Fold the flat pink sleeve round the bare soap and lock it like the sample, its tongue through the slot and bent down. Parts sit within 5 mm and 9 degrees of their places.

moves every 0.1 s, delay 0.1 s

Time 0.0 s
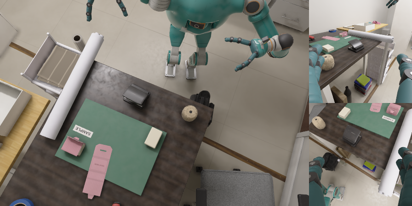C575 R448688393511573432401502487126t500425646i512574647m488574647e429707472 L587719369403508477477504597126t500575645i512426647m488426647e674778408

hold
R500497500e502496506 L500497500
R500490501e507484514 L500490501e503488502
R500482502499500500500e509473519 L500481501499500500500e505478503
R500475502e509468517 L500474501e505472502
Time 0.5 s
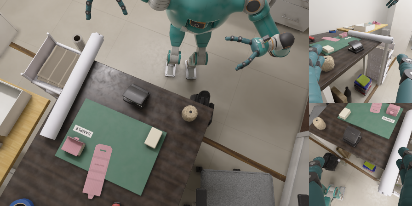C575 R449684393511573432401502487126t500425646i512574647m488574647e431700477 L587715369403508477477505597126t500575645i512426647m488426647e675773409

R500472501e507467512 L500472501e504470501
R500476501e505470510 L500476500500500500500e503473503
R500478500e504472510 L500478500e502476505
R500480500e504472510 L500480500e501477506
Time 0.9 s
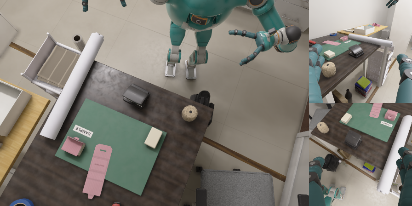C575 R448673394511572432401502487126t500425646i512574647m488574647e433687481 L587704369403508477477505597126t500575645i512426647m488426647e676761410

R500483499e504472511 L500484499e500479508
R500491497501500500500e504475513 L500492498501500500500e499485512
R500499497e504484509 L500500498e500493510
R500502498 Le501499504
